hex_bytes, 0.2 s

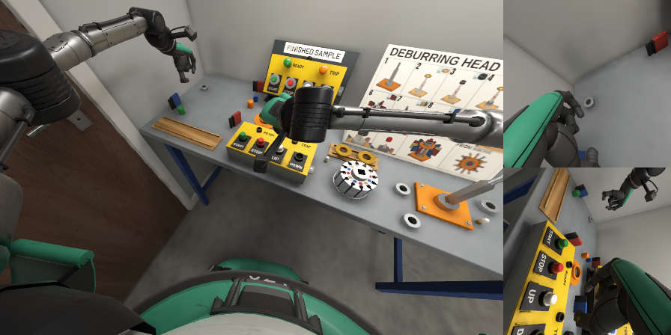R 78 316 343, 39 83 40, -65 -6 76, 19, tips 15 23 124, 15 71 126, 6 44 73, -10 40 66, -21 40 59. L -239 331 653, -1 100 -1, -15 -1 -99, 32, tips 15 -14 108, 16 -79 109, 6 -43 74, -10 -40 66, -21 -39 60. Base. Head 9 49. Camera 464, -1 82 57, 100 2 0

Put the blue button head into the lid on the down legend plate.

7F78027F0800800800CD48008008008008008008027FD810800800800800800800800800800800800800A83800800800800800800800800800800800800800800800800800800800800
